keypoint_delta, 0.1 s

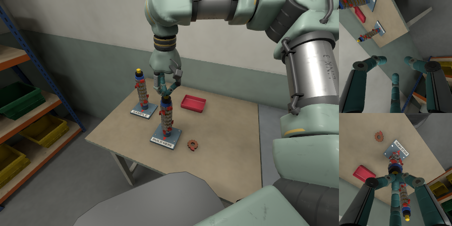R -13 288 395, -1 100 2, -99 -1 15, 2, tips 0 -8 147, 8 4 147, -8 4 147. L -488 238 232, 33 70 63, -32 71 -62, 46, tips 0 31 147, 27 -15 147, -27 -15 147. Base. Head -22 45. Camera 551, 0 71 71, 100 0 0

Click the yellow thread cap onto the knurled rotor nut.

R499518502499499497508500496t500503500i494498498m507499499 L499501502499503497502496502t500500499i500500500m500500500 B500500500 E501500
